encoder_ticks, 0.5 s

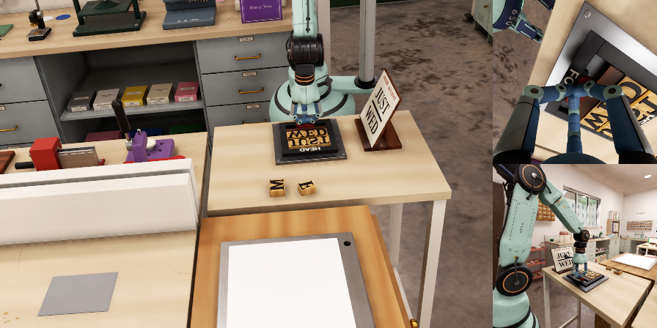R joints -7 -4 129 -3 50 -3, 290 30 37, -8 -3 -100, 97 21 -8, 0, tips 0 -9 140, 6 1 136, -6 2 136. Torso joints 172. Base. Camera 1793 238 904, -80 -22 -55, -20 97 -10
1968,1999,3511,2008,2613,2016,0,0,-9,140,6,1,136,-6,2,136,172,0,0,2048

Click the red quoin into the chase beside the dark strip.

1969,2013,3516,2007,2601,2017,61,0,-23,146,40,25,152,-40,25,152,172,0,0,2048
